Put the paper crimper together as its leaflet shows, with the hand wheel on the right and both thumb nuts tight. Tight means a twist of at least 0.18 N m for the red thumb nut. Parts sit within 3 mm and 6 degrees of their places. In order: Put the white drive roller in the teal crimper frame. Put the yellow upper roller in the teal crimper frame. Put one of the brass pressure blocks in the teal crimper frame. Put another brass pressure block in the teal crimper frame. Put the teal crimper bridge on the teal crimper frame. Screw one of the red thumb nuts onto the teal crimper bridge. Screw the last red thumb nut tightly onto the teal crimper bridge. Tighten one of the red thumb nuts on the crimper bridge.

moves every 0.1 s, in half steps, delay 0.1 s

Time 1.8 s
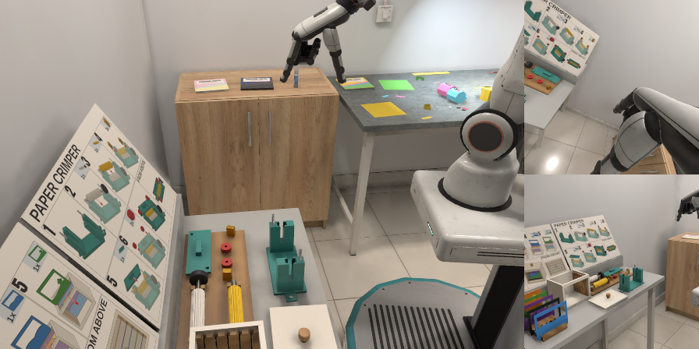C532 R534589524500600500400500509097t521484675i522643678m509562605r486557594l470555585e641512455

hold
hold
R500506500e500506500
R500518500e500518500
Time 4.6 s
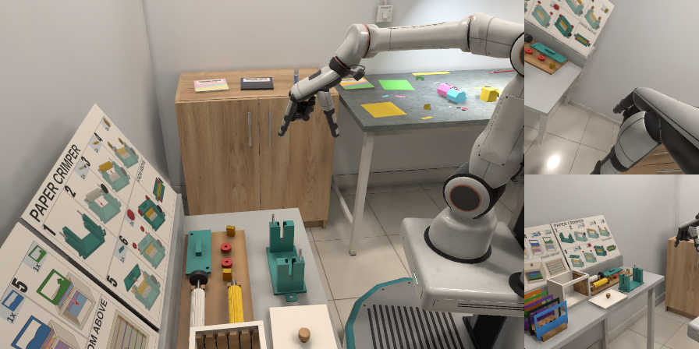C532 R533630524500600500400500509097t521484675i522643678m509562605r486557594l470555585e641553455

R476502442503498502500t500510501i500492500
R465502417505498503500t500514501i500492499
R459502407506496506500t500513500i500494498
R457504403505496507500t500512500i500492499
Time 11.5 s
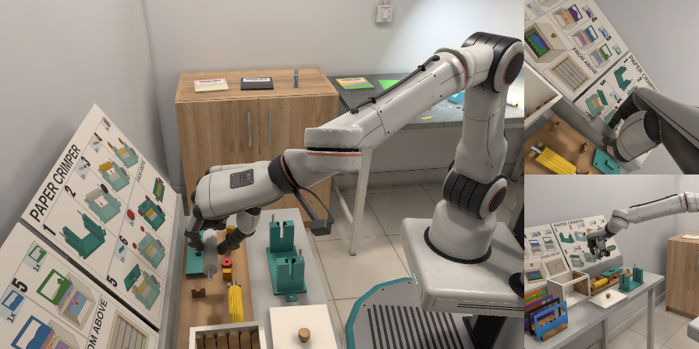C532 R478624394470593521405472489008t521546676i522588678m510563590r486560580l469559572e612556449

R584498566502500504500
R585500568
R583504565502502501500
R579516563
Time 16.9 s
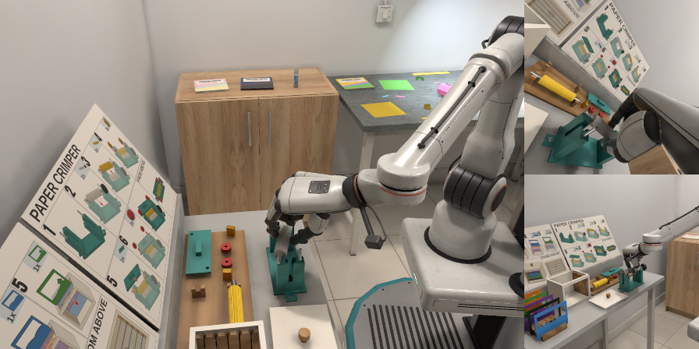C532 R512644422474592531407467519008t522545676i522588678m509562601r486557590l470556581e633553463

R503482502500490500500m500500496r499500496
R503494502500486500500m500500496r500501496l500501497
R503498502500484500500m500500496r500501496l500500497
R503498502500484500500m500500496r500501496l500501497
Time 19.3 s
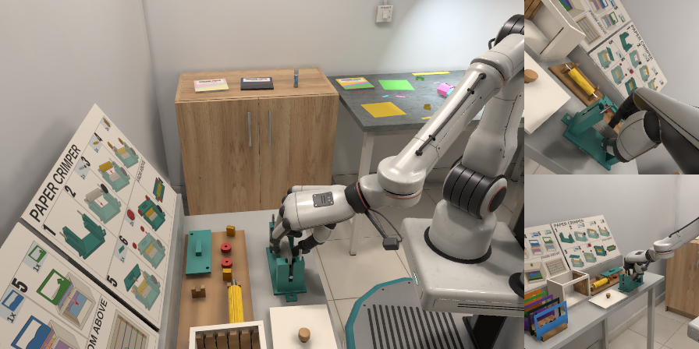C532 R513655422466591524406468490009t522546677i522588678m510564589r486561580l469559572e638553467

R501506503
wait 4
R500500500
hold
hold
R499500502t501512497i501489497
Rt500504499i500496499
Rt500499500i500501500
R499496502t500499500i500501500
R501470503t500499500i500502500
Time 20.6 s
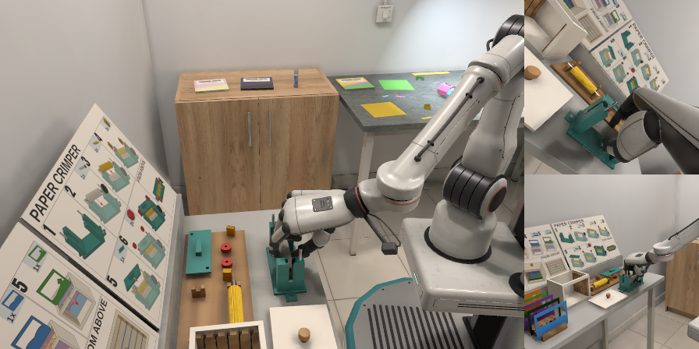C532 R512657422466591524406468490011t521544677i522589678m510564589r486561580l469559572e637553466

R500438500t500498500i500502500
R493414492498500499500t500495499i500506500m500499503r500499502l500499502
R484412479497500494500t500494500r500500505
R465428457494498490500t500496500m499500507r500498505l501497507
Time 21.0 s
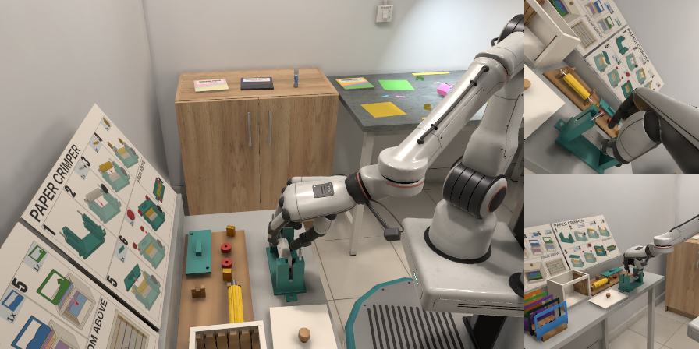C532 R512646422466591524406468490015t521541677i522592678m510563589r486561580l469559572e641553469

R447448432492496486500m499500509r500495506l501499504
R438474420490496482500i499501500m500499507r500497506l501498507
R434490415488498481500m500500503r500498505l501499506
R433502417487498483500m500500503l501499505
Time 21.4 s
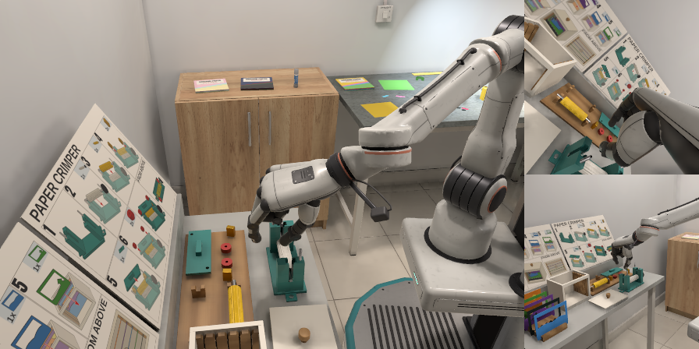C532 R502634408476595519403477489021t521537677i522596678m509562599r486556588l469557579e632553462

R435512418486498485500m500500503r500500503
R446536434488498488500m500500503l500500501
R461556452491498492500m500500503r500501502
R478564473493498496500m499500503
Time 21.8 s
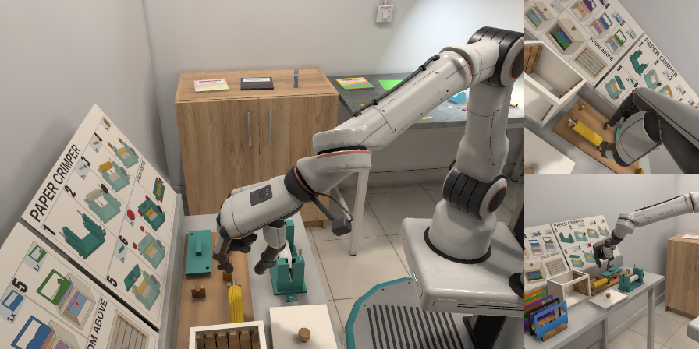C532 R490638390489599511401490490021t521537677i521597678m509562602r486556592l470556584e613556449

R492554493m499500503
R502532501r500500501
R503510502m500501501
Ri500499500
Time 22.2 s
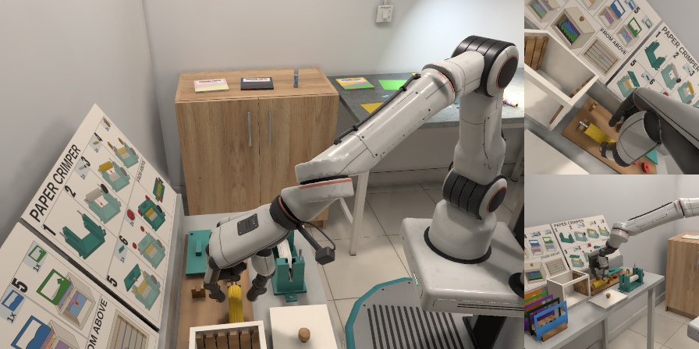C532 R487650386491599509401492489021t521537677i521597678m509561605r486557593l469556584e607558445

hold
hold
hold
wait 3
R501516503
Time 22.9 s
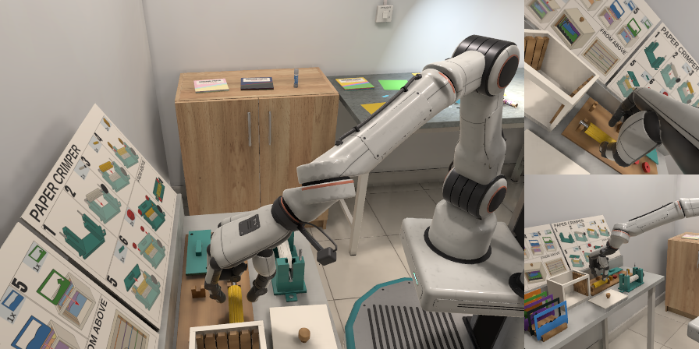C532 R487650386490599508401491489021t521537677i521597678m509562605r486557594l469556584e607558446

R498532503i500499500
R497542505500502500500
R499534506
R501520505
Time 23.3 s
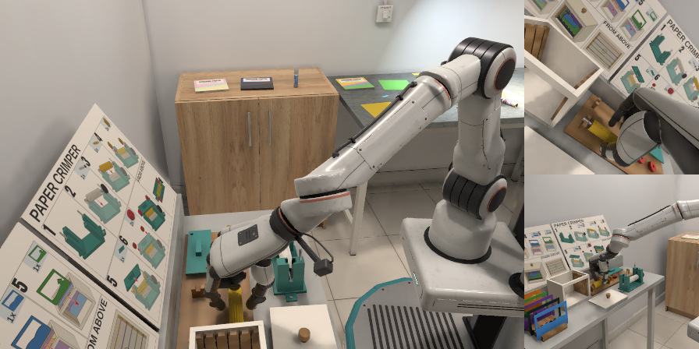C532 R486657387491599509401492490021t521537677i522596678m509562605r486557594l469556584e606559445

hold
R502498501
hold
Rt500504500i500497500
Rt500506500i500494500
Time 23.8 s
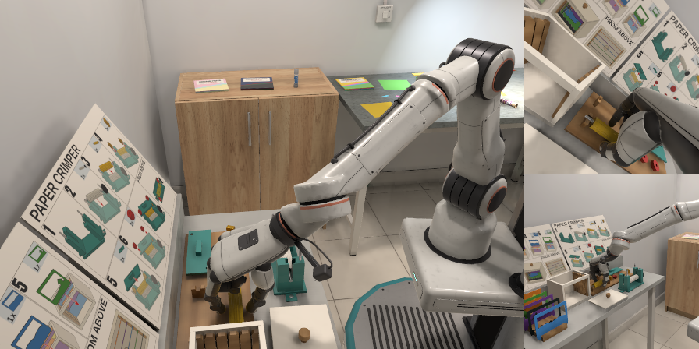C532 R486659387491599508401491490021t521537677i522596678m509562605r486557594l469556584e605559444

hold
Rt500505500i501494500
Rt500505500i501494500m499500500
Rt500505500i501494500
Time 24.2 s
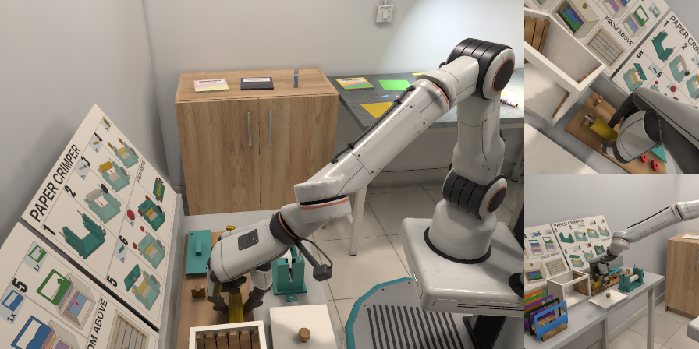C532 R486659387491599508401491490011t521544677i522590679m509562605r486557594l469556584e605559444

Rt500503499i500496499l501500500
Rt501508497i501491497m500500497r500501497l501500498
Rt501514496i501485495m501500495r500500496l501501496
Rt501515496i501485495r500500496
R502492501t501515496i502484495m501500495r500500496l501501496
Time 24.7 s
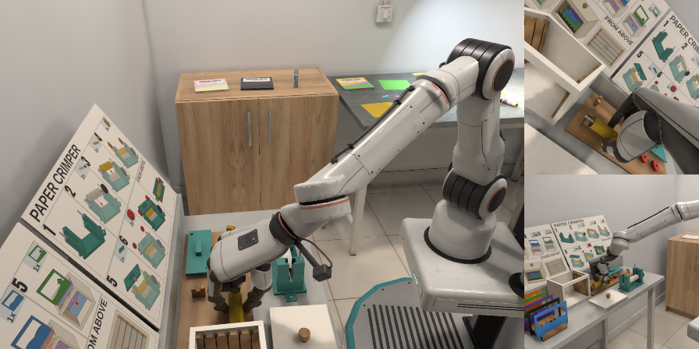C532 R486659387491599508401491490008t521545677i522588678m509562601r486557591l470556581e605559444

R502470501m500500496r500500496l501501497
R503442502m500500496r500500496l500501497
R503418502m500500496r500501496l500501497
R504410505
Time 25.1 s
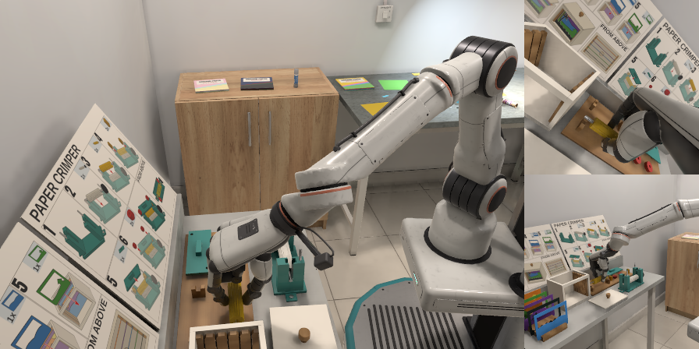C532 R486651387490599508401491490008t521545677i522587678m509562597r486557586l470558577e607558445

R511410513m500500496r499501496l500501497
R522418527m500500496r499501496l500501497
R537434547
R549450566m500501497r500502498l500501498
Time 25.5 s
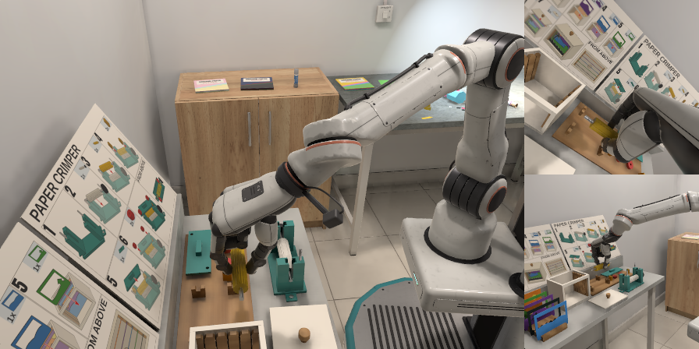C532 R489633391490599508401491490009t521545677i522587678m509563591r486558581l469559573e613556450

R559472578
R562490580
R564500581r499502499
R561506577
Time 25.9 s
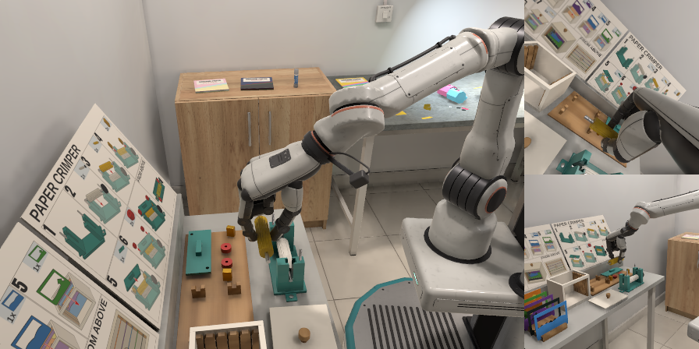C532 R502628407490599508401490490009t521545677i522587678m510564589r486560580l469560572e628553460

R554528571
R540548554
R523554532
R509546512501500498500
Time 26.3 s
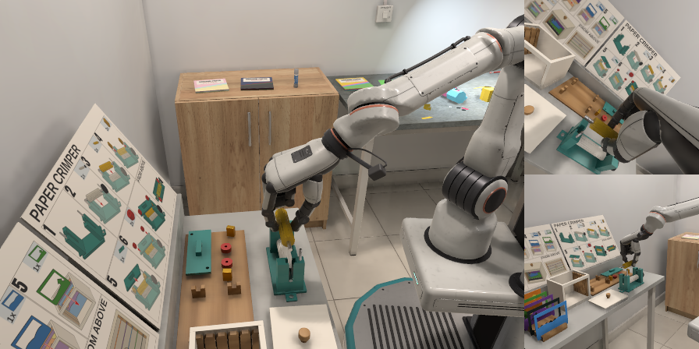C532 R511634419490599508401491490009t521545677i522587678m510564589r485561579l469560572e642553467

R502526504
R502510501
hold
hold
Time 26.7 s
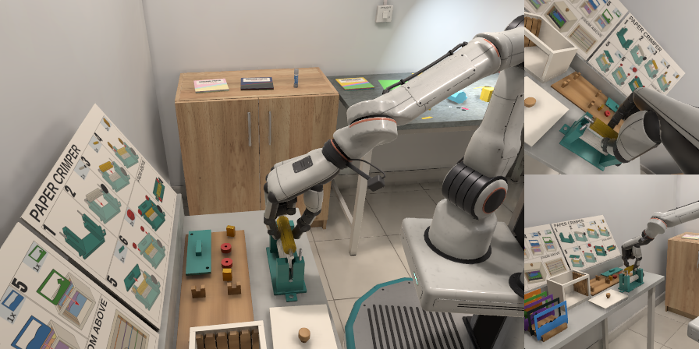C532 R512640421490599508401491490009t521545677i522587678m510564589r485561579l469560572e642553467

R502500501
R500504500502502501500
R500510500
R502516501
R501524503
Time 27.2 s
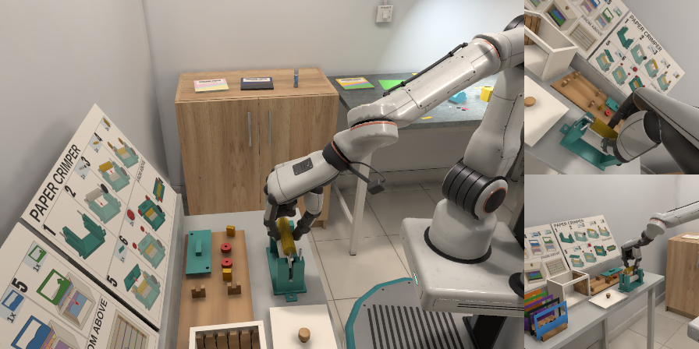C532 R512641421490599509401491490009t521545677i522587678m510564589r485561579l469560572e641553467

R501530503
R499532502
R502528501
R502516501
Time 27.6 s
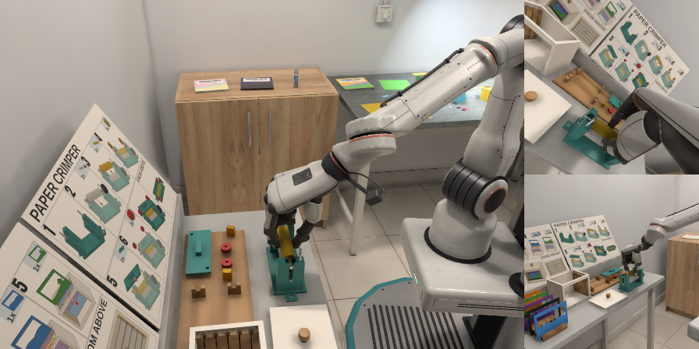C532 R512648421490599509401491490009t521545677i522587678m510564589r485561579l469560572e639553466

hold
hold
hold
Rt501512497i501489497
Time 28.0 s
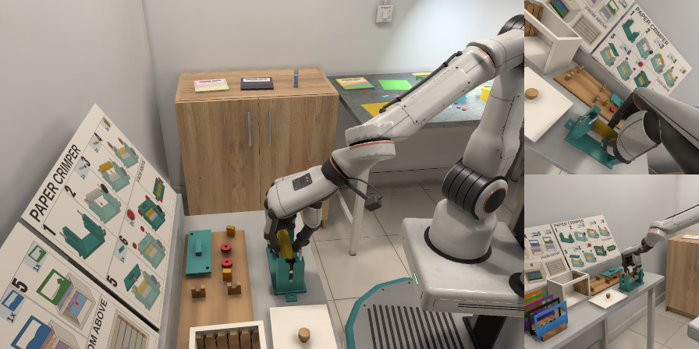C532 R512650421490599509401491490009t521545677i522588678m510564589r485561579l469560572e638553466

Rt500504499i500496499
Rt500499500i500501500
R501496503t500499500i500501500
R501476503t500498500i500502500
R499454502500502500500t500498500i500502500
R495442504500508500500t500495500i500505500m500499502r500499502l500499502
R490448508498518499500t500495500i499505500m500500503l501496504
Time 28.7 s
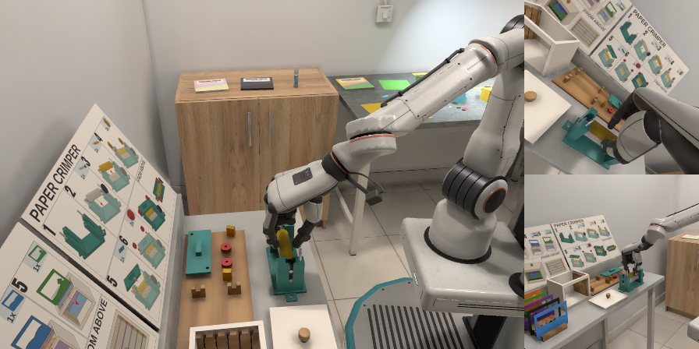C532 R512645421490599509401491491013t521542677i522590678m510564589r485561579l469560572e640553467

R477468519497538498500m500499510r500497508l500498506
R467488529498558496500m500499507r500498505l501498508
R460500532498566496500m500497507r501496506
R460500532498566499500m499498505r501498505l501499505
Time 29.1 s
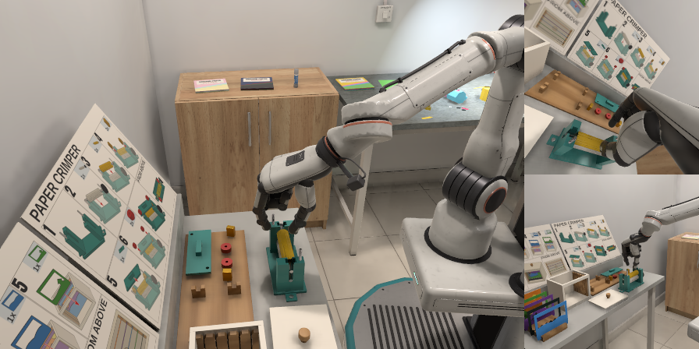C532 R508638425494599509402493519020t521538677i521596678m510562598r486558586l469557579e635553464

R462500533498568499500m499499505
R461500535498568499500r500500503l501500502
R461502535498568499500m500501502r499501502
R461502535498568499500m500501502r499501502
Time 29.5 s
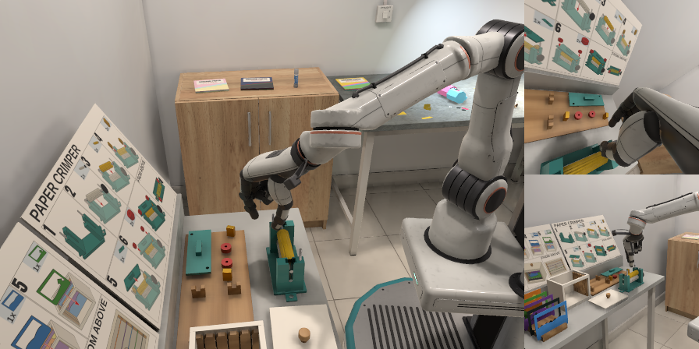C532 R500638432499600507423495564019t521537677i521596678m509560603r487556591l469556584e620554456

R463500536500568500500m500501502r500501502l500500501
R463500536500568500500m500502502
R464502534497568501500
R463502536497568501500
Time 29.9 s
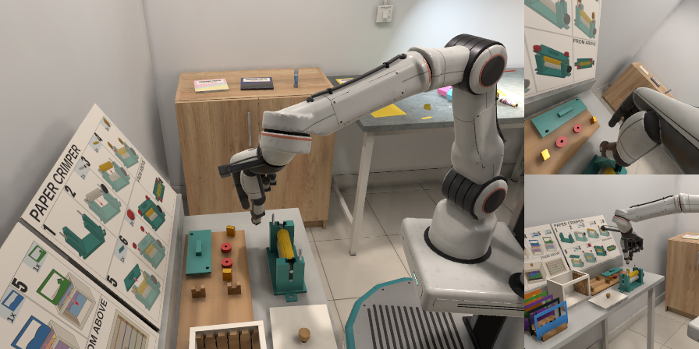C532 R492638439502600504464497593020t521537677i521596678m509561605r486557594l470556585e601560449

R463502536499566502500
R464506534499566502500
R469528533499560502500
R474552529499550502500
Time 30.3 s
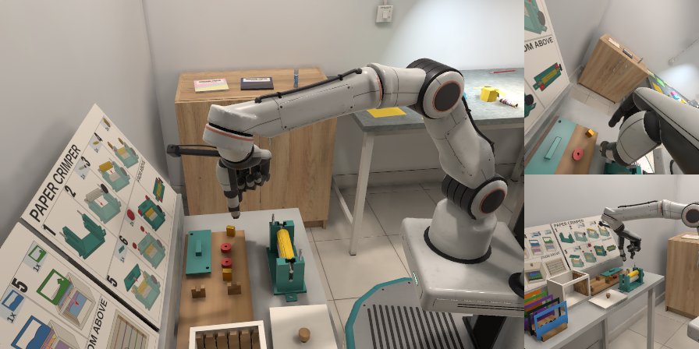C532 R483638446501600501514499599020t521537677i521596678m509562605r486557594l470556585e582571445

R485560517499530502500
R495552509500512500500
R501528503500502500500
hold
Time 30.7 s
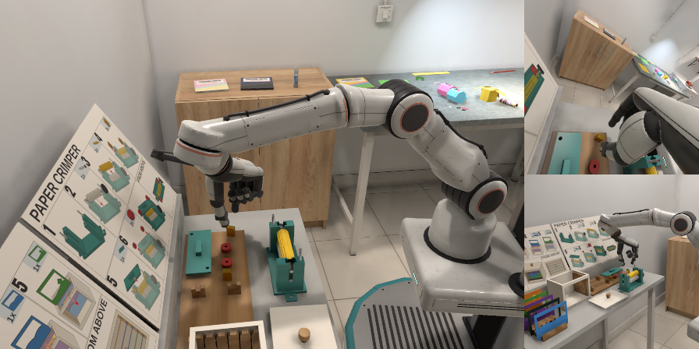C532 R480649449500600500538500592020t521537677i521596678m509562605r486557594l470556585e571580445

hold
hold
hold
R502500501500496500500t500501500i500497500
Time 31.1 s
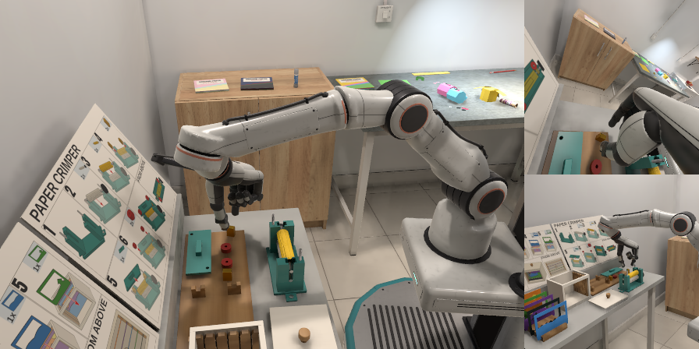C532 R479651449500600500538500593020t521537677i521596678m509562605r486557594l470556585e571580445

R502502501500492500500t501509498i501490498m500500498r500500498l501500498
R502502501500492500500t500503500i500496500m499500500r499500500l501500500
R501502503499492502500t501505499i501494499l500500499
R501502503499490502500t501513497i502486496m500500497r500501497l500500497
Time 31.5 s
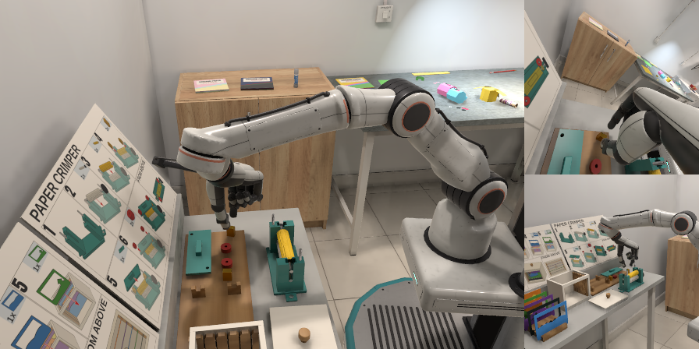C532 R479651449501600500533499594012t521542676i522590678m509562604r486557593l470556584e572579445

R502504501500490500500t500500501i499501500m500500501r500500501l500499500
R502508501500492500500
R502516501500494500500t499492502r500500502
R502526504500496500500i500504500
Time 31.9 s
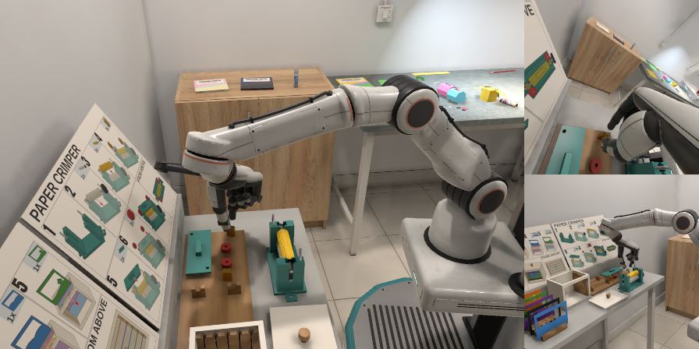C532 R479653449501600500527500596010t521544677i522589678m509562606r486557594l470555584e574577445

R501530503i500502500
R502520501m499500500
hold
R503498502i500501500
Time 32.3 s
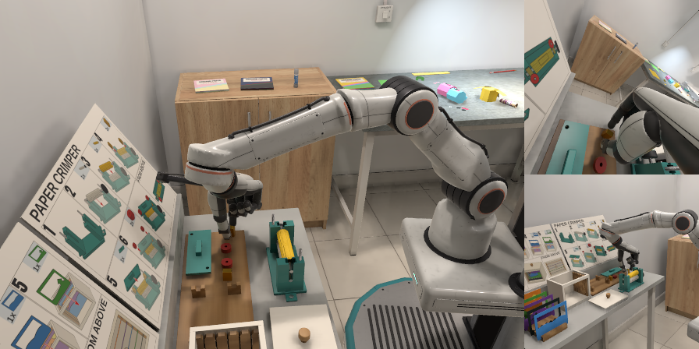C532 R479659449501600500525499597013t521542677i522591678m508562606r486557594l470555584e573578445

hold
Rt500503500i501499500
Rt500505500i501497501m499500499
Rt500505500
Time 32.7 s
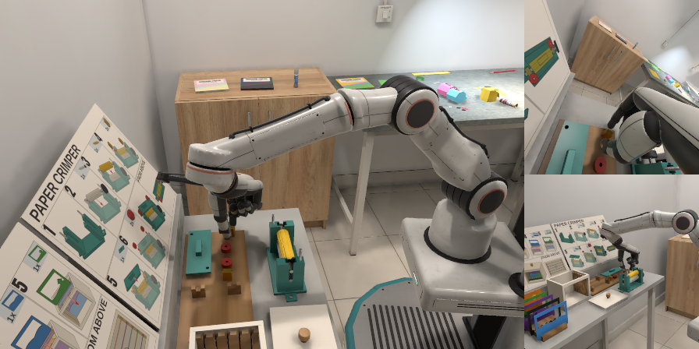C532 R479659449501600500525500597012t521542677i523590678m508562606r486557594l470555584e574578445

Rt500505500i501496500
Rt500505500i501494500
Rt500504500i501494500
Rt500505500i500495500
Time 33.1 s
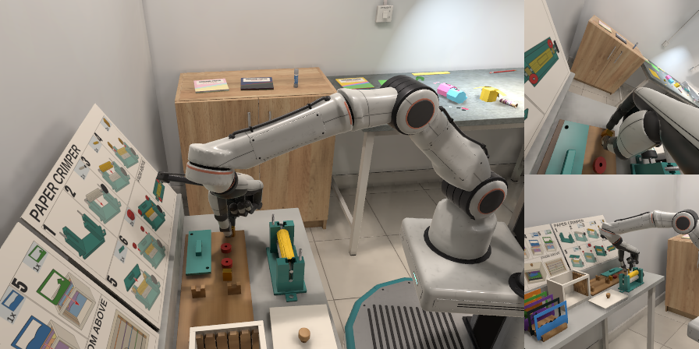C532 R479659449501600500526500597002t521550677i524584679m507562605r486557594l470555584e574578445

Rt500505500i500494500
Rt500501499i500497499
Rt500504498i500493497m501500498r500500498l501501499
Rt501509497i501490496m501500495r500500496l501501496
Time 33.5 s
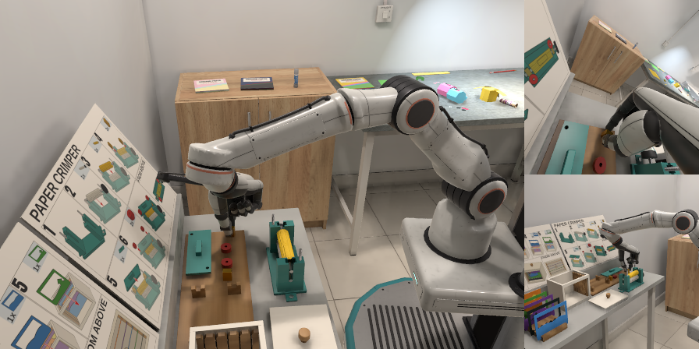C532 R479659449501600500526500597000t521551677i524581679m507562605r486557594l470555584e574578445

Rt502511497r500500496
R502492501m500500495r500500496l501501496
R502470501i500491497m501500496r500500496l501501496
R503444499m501500496r500501496
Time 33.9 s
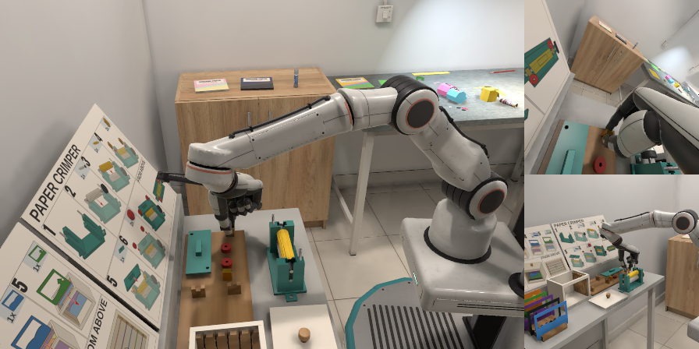C532 R479658449501600500526499597000t521552676i524580678m508562599r486557588l470556579e574578445

R506424494500498500500m501500496r500501496l500501497
R513418486500496500500m500500496r500501496l500501497
R526426471500494500500m500500496r499501496l500501497
R539438453500490500500m500500496r499501497l500501497
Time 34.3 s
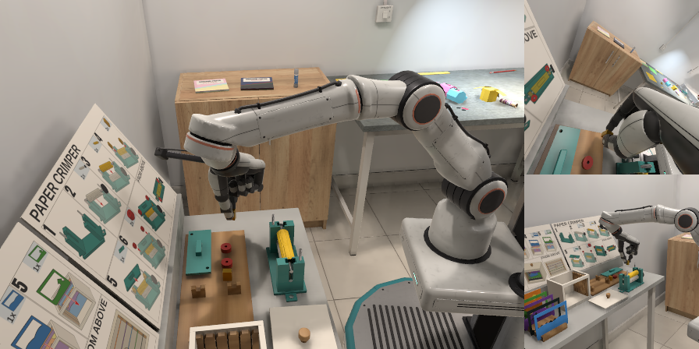C532 R481642447500600500524500597000t521552676i523580678m509563594r486558583l470558575e576575445

R551460437500486500500
R559478426500484500500m500501497r500502498l500501498
R563492423501484498500
R564498426501484498500
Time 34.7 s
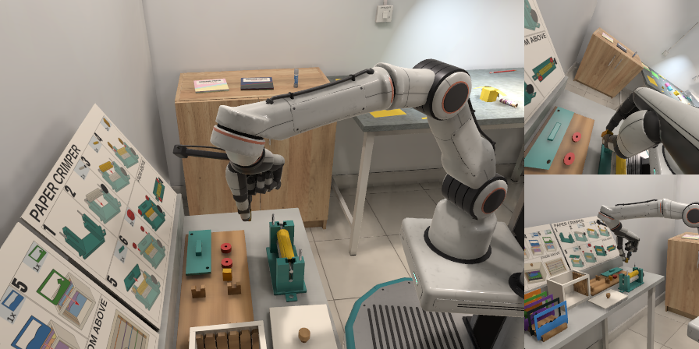C532 R492635432499600500513500599000t521552676i523580678m509563590r486559580l469559572e586569442

R563500428498484499500t501510497r499502499
R562498425498484499500
R562496425498484499500
R559500430499484497500
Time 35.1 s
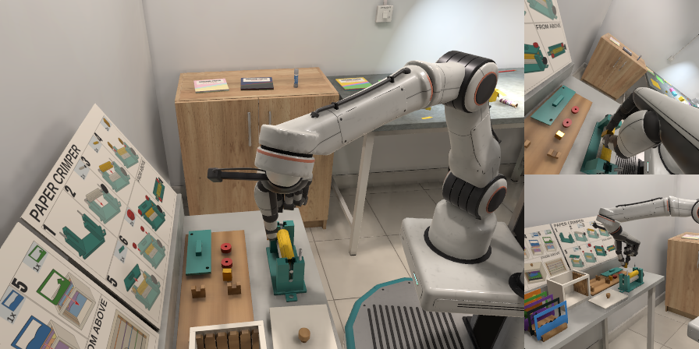C532 R505635416499600501501499600000t520552676i523580678m509564589r485561579l469559572e596564440

R545510447499488497500
R527518469498494499500
R511514490
hold
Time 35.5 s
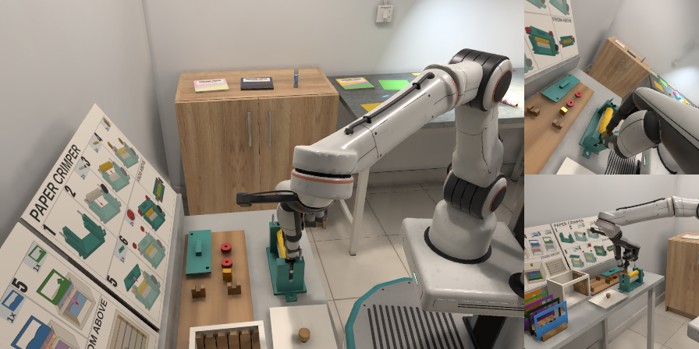C532 R514637406500600501494499600000t520552676i523580678m509564589r485561579l469559572e601562438

R502498501
hold
hold
R499500502499500497500
hold
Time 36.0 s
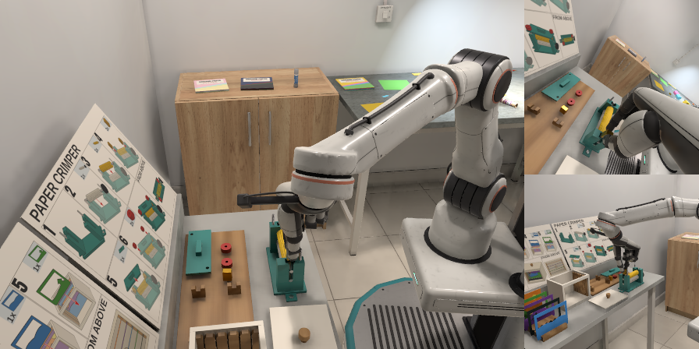C532 R514638406500600500494500600000t520552676i523580678m509564589r485561579l469559572e601562437

R499502502499500497500
R501504503
R501510503
R502514501
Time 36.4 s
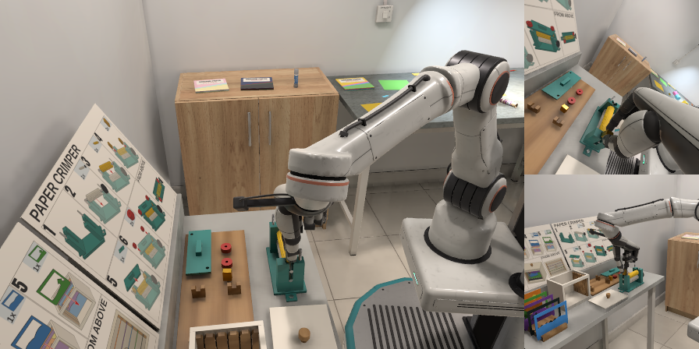C532 R513639406502600500494500600000t520552676i523580678m509564589r485561579l469559572e600563437

R502516501
R502516501
R503510502
hold
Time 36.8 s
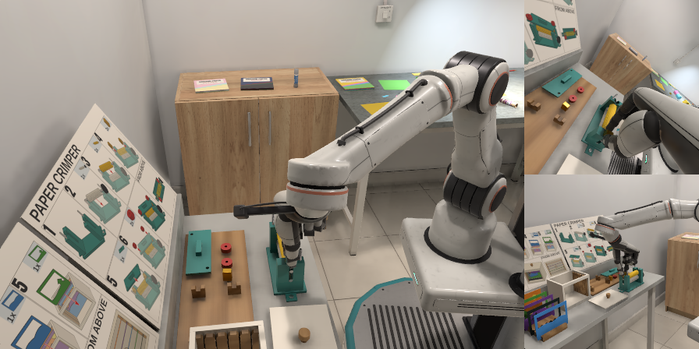C532 R513643406502600500494500600000t520552676i523580678m509564589r485561579l469559572e600563437

hold
hold
Rt501505499i501495499
Rt500499500i500499500
Ri500501500
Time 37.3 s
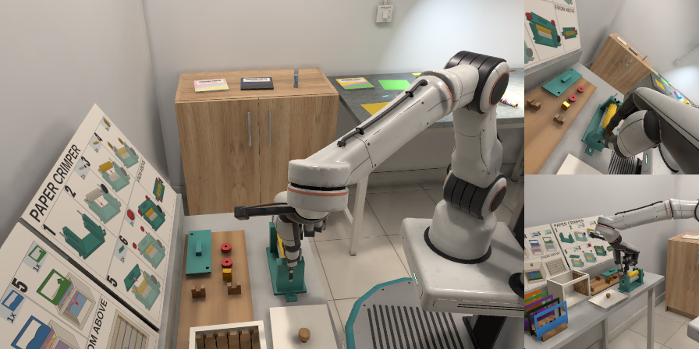C532 R513643406502600500494500600000t520552676i523581678m509564589r485561579l469559572e600563437

R499496502t500499500i500502500
R499476502t500498500i500502500
R494460503t500497500i499503500
R464474509499502502500t501492500i499508500m500499506r500498505l501498505
